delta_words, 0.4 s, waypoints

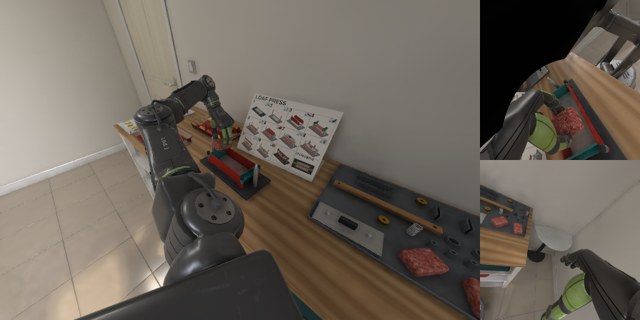R 340 130 -274, 0 100 -1, 94 0 33, 96, tips 15 -12 123, 21 106 124, 4 106 125, -13 107 122, -28 104 102. L -80 350 589, -2 100 0, -69 -2 72, 44, tips 15 -17 124, 24 -74 125, 7 -76 125, -10 -42 57, -22 -41 52. Base. Head 71 37. Camera 496, 0 61 79, 100 0 0

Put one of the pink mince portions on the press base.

R down 1 near 8 tipaway 0t500500500 L left 1 up 4 near 6 tipaway 0 close 15t501493499i500506499m500502500r500500500l500500500 B501503493
